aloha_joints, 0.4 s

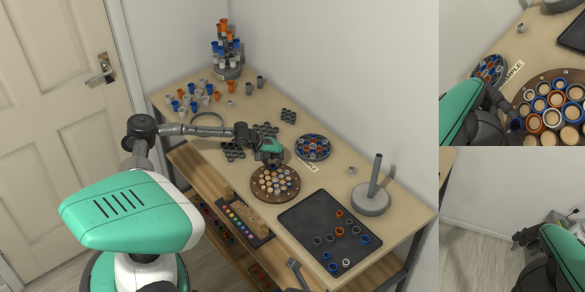R joints 77 68 -42 129 70 -95 52, 454 -229 262, 0 0 -100, 100 0 0, 96, tips 15 -12 123, 21 106 124, 4 106 125, -13 107 122, -28 104 102. L joints 33 86 -37 98 69 -41 25, 522 476 45, 3 0 -100, -99 -10 -3, 8, tips 15 -30 124, 15 -61 126, 7 -45 64, -10 -42 58, -21 -41 52. Torso joints 220. Base. Camera 154 -680 1395, 11 69 -71, 97 -23 -8
[0.571, 1.498, -0.647, 1.710, 1.205, -0.719, 0.435, 0.09, 0.015, -0.030, 0.124, 0.015, -0.061, 0.126, 0.007, -0.045, 0.064, -0.010, -0.042, 0.058, -0.021, -0.041, 0.052, 1.341, 1.185, -0.741, 2.257, 1.215, -1.656, 0.905, 1.00, 0.015, -0.012, 0.123, 0.021, 0.106, 0.124, 0.004, 0.106, 0.125, -0.013, 0.107, 0.122, -0.028, 0.104, 0.102, 0.220, 0.000, 0.000, 0.000]

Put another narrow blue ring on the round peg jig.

[0.569, 1.492, -0.648, 1.706, 1.199, -0.716, 0.436, 0.07, 0.015, -0.029, 0.124, 0.015, -0.061, 0.126, 0.007, -0.045, 0.064, -0.010, -0.042, 0.058, -0.021, -0.041, 0.053, 1.341, 1.185, -0.741, 2.256, 1.214, -1.656, 0.905, 1.00, 0.015, -0.012, 0.123, 0.021, 0.106, 0.124, 0.004, 0.106, 0.125, -0.013, 0.107, 0.122, -0.028, 0.104, 0.102, 0.220, 0.000, 0.000, 0.000]
